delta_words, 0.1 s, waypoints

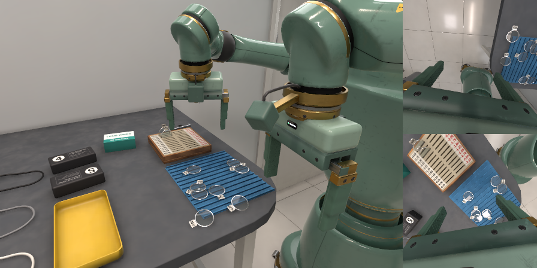R -11 224 542, 1 99 16, 100 0 -1, 110. L 132 222 284, 0 100 0, -33 0 94, 110. Camera 358, 0 42 91, 100 1 0

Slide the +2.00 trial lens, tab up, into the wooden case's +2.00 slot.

R down 29 near 47 tipaway 2 ccw 22 tipleft 1 L away 1 tipaway 0
